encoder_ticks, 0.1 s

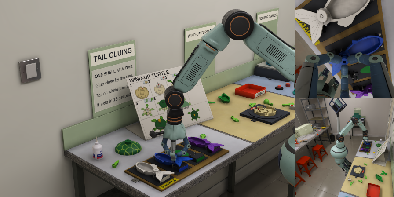R joints -27 38 101 -4 35 102, 435 234 51, -2 1 -100, 29 -96 -2, 15, tips 0 -17 131, 13 8 132, -13 7 132. Torso joints 285. Base. Camera -163 1538 823, 45 -82 -34, -88 -47 -3
1746,2486,3196,2008,2444,3212,15,0,-17,131,13,8,132,-13,7,132,285,0,0,2048

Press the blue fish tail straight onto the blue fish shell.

1747,2492,3195,2007,2437,3213,1,0,-13,129,6,4,127,-6,4,128,285,0,0,2048
